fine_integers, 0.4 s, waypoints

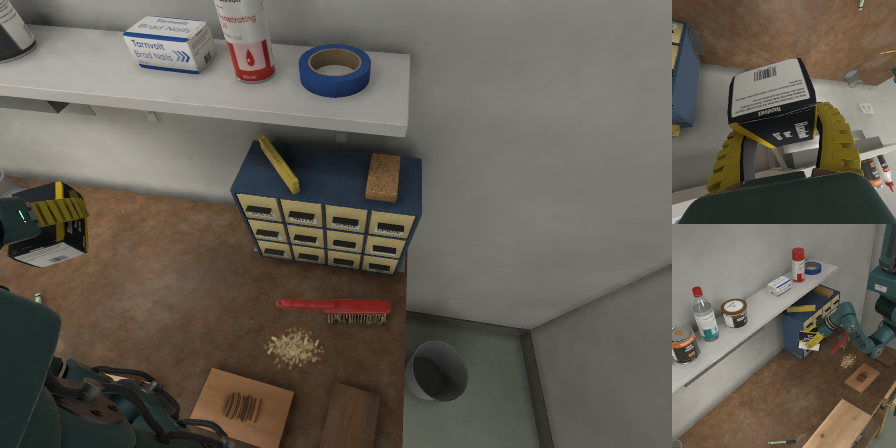R -283 250 1308, -37 58 -73, -84 -55 0, 70. Base. Camera 189 70 1668, -9 55 -83, 99 16 0
-28328,24973,130758,-23111,12521,9196,6983,0,0,0

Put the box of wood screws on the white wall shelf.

-30460,30190,144157,-20150,15034,8755,6006,-12,0,0
